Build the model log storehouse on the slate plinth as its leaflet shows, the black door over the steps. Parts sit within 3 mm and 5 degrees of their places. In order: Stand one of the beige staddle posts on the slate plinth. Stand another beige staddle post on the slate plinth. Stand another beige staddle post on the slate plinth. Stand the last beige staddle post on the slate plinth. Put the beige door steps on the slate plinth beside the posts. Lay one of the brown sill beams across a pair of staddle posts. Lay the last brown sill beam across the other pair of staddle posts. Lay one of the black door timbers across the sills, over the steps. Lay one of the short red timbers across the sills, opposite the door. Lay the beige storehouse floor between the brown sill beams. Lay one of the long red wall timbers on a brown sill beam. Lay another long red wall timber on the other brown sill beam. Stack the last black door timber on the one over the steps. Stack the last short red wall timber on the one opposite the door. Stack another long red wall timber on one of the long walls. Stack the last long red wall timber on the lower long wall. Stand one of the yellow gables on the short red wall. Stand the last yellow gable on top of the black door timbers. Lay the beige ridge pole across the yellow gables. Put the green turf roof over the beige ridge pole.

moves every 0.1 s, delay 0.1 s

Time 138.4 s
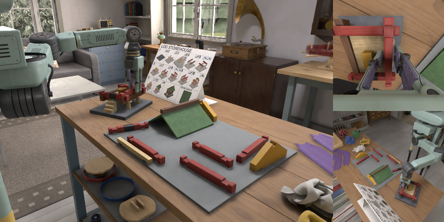C521 R461585547500600500589500455030e385532499

hold
R500491500
R501482498500500500490
R504478487500501500500
R507479474499502500500
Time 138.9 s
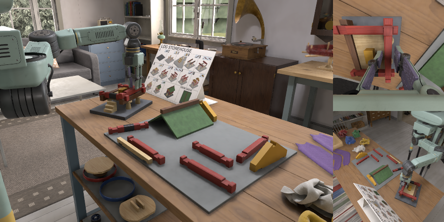C521 R462580546500600500589500455029e385530499

R510487462500503500500
R512497454500504500500
R514503451499505500500
R514506451499505500500
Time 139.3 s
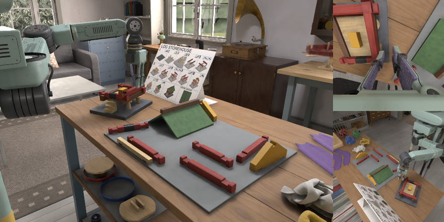C521 R466576528500600501587500450020e382525497

R514507450499505500500
R513507451499504500500
R513508450499504500500
R514508450499505500500
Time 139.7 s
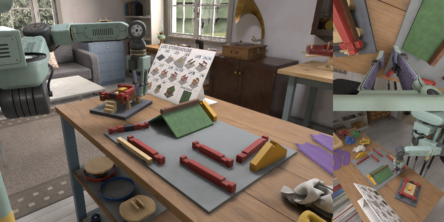C521 R472579507500600501583500444020e383524496

R514508450499505500500
R514507451499505500500
R514507450499505500500e520500504
R514508450499505500500
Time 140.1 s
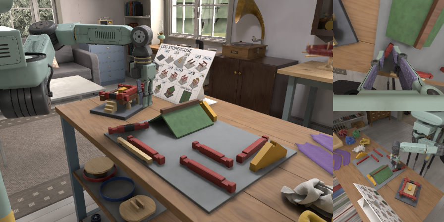C521 R479582485500600500579501438020e388522497

R514508452499504499500
R513507451500504500500e530506506
R513507451500505500500e537514507
R514508451499505500500e538509504
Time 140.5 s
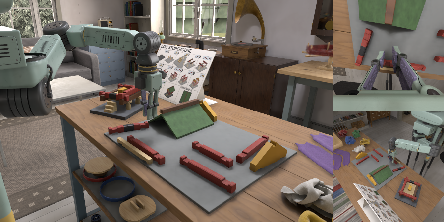C521 R485585463500600501574501433020e400522499

R514508451499504500500
R514507451499505500500
R513507452499505499500
R513507453499504499500
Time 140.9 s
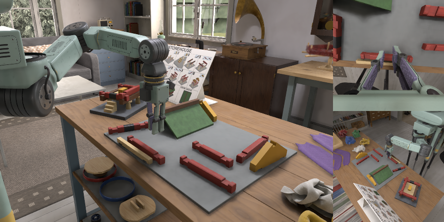C521 R491589441499600500569500428020e419523499

R511506459500504500500
R509506466500503500500
R507506476499502499500
R505507484
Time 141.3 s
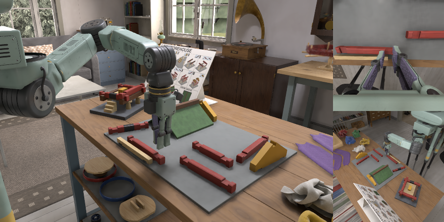C521 R495592424500600500565500424020e436521493

R503506491499501500500
R501505496
R500504499
hold
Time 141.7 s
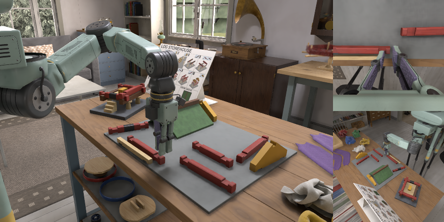C521 R496594421500600500564500423020e441522492

R500501500
hold
hold
R499505500
R498510501501501500500
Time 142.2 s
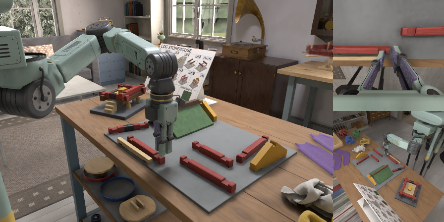C521 R496595421500600499564500423020e441522492

R499511501e503507501
R500509500
R500506500
R500504500
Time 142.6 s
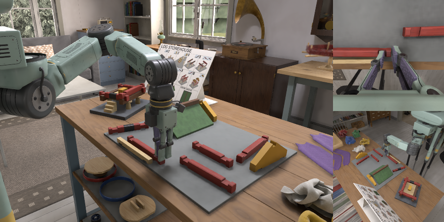C521 R496600421500600500564500423020e442525492

hold
R500501500
R500501500500500500480
hold
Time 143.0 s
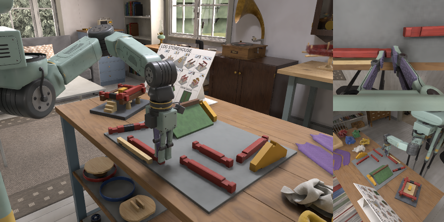C521 R496600421500600500563500423020e442525492

hold
hold
hold
hold
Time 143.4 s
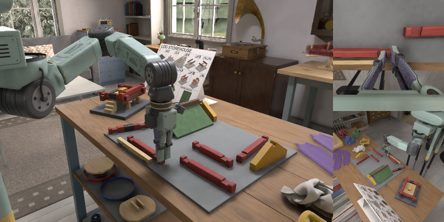C521 R496600421500600500563500423012e442525492

hold
hold
hold
hold
R503500502
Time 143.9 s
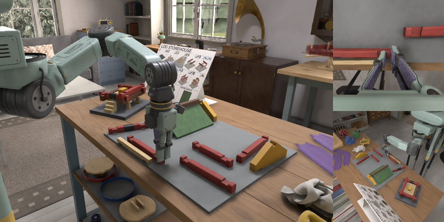C521 R496600421500600500563500423012e442525492

R506500504
R505500504
R503500503
R502500502
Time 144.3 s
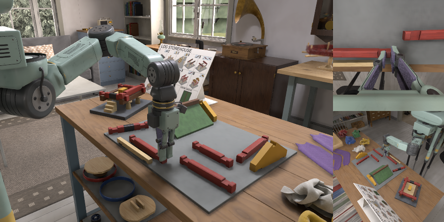C521 R498600422500600500563500423012e442525492

R501500501500500500514
R501500501500500500508
hold
R500500500
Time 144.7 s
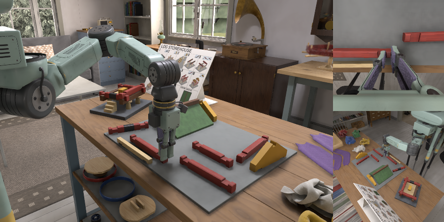C521 R498600423500600500564500423016e442525492

hold
hold
R499491500500501500510
R499482501500504500500
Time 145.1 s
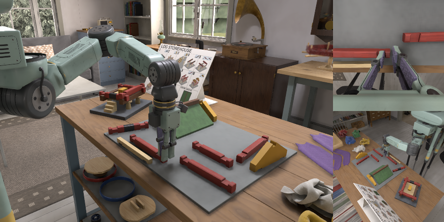C521 R498600423500600500563500423020e442525492

R496483504500514500500
R494490508500525500500
R492495510500531500500
R491498510500534500500
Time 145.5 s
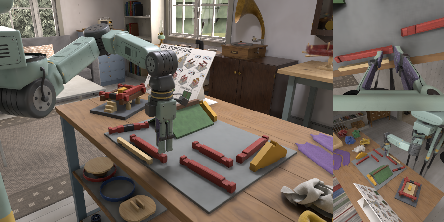C521 R496594425500600500540500408030e439524494

R491499510500534500500
R492499510500534500500
R492499510500533500500
R491500510500534501500e489516508
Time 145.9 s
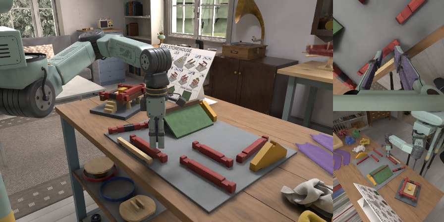C521 R492593430501600500490500401030e433529497

R492500510500533501500
R492500510500533500500
R492499509501529500500
R494499507501524500500
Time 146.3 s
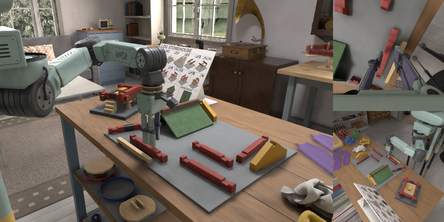C521 R489593434500600500443500418030e428536500

R495501505500519500500
R497504504500514500500
R498505503500508500500
R499506501
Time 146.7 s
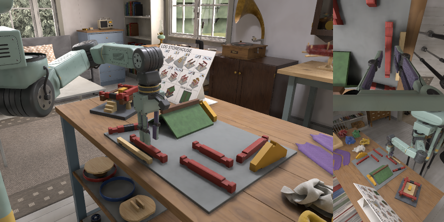C521 R487594436501600500424500435030e424539502

R500505500500501500500
hold
hold
R500500500
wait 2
R500507501
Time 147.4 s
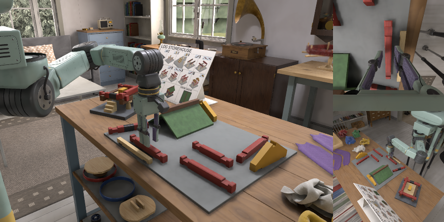C521 R487595437500600500423500437030e424540502

R499515502500499501500
R499516501
R500513500
R500509500
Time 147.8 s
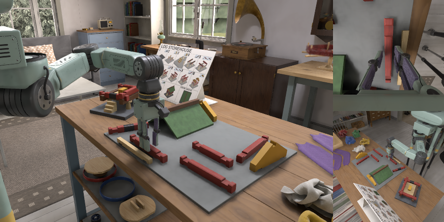C521 R486600437500600500423500436030e424542502

R500506500
R500504500
hold
hold
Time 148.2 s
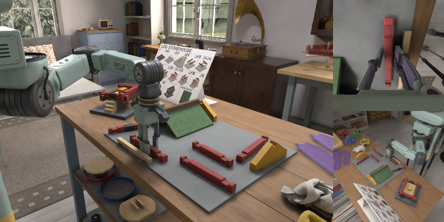C521 R486603437500600500423500436030e424544502

R500500500500500500479
hold
hold
hold
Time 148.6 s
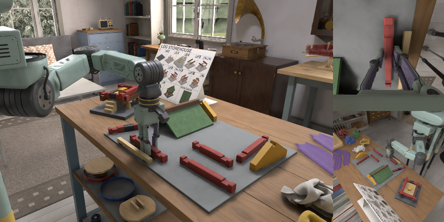C521 R486604437500600500423500436021e424544502

hold
hold
hold
hold
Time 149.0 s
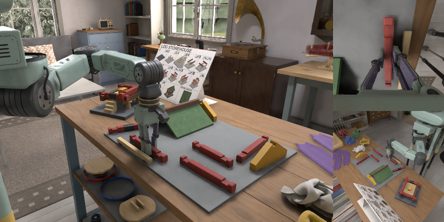C521 R486604437500600500423500436019e424544502

R500498500
R500490500
R500482500
R500479500
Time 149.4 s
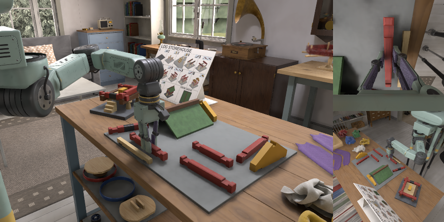C521 R486600437500600500423500436019e424543502

R500481500
R500486500
R500491500
R500495500
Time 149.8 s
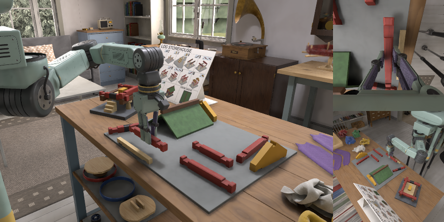C521 R486593437500600500423500436019e424539502

hold
hold
R496497508500503500500
R492494518500505500500e480507505
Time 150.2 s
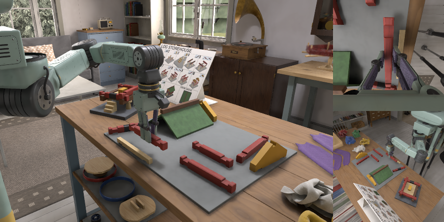C521 R486592437500600500423500437019e424538502

R487491529500508500500
R483489537500511500500
R480487542500512500500e450490500
R479486545500512500500e449489497
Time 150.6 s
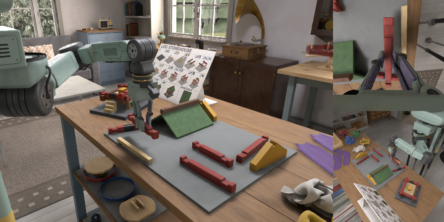C521 R480588451500600499415500448019e410541504

R479485545501513500500e452489494
R480486545501513501500e457488492
R480486546501513501500e460484489
R479486544500513500500e463488488
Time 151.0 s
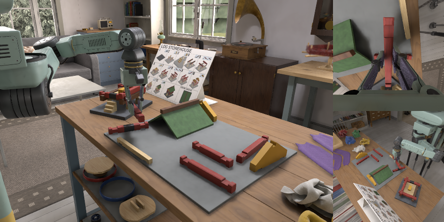C521 R471581471500600500406500465019e389536501

R479486546500513500500e466485486
R480487545500513500500e472487487
R479490546501514500500e477494489
R479493546501514500500e479491488
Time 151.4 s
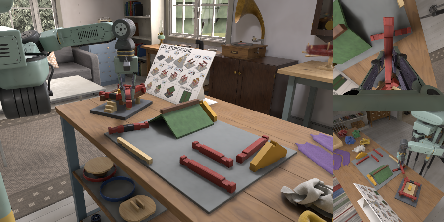C521 R461575491500600499401500485019e374531496

R479497546501513500500e483494490
R479498546501513500500
R479500546501514500500
R478501548501514501500e493496495
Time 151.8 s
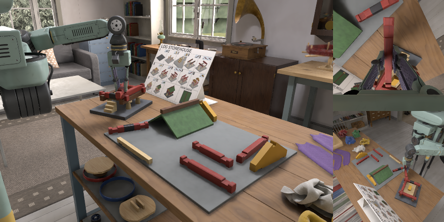C521 R452574512501600499400501506019e366530492

R478501547501514501500e495492495
R479501546501514500500e498501499
R479503547501514500500
R480504546501513500500
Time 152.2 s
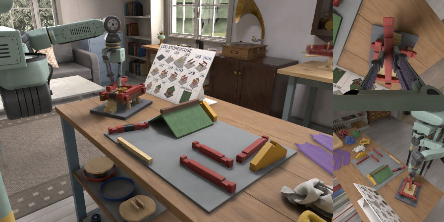C521 R442575532500600499404501527019e364530491

R483504539501511500500
R486504531501509500500
R491505523501507501500
R494507516501505501500
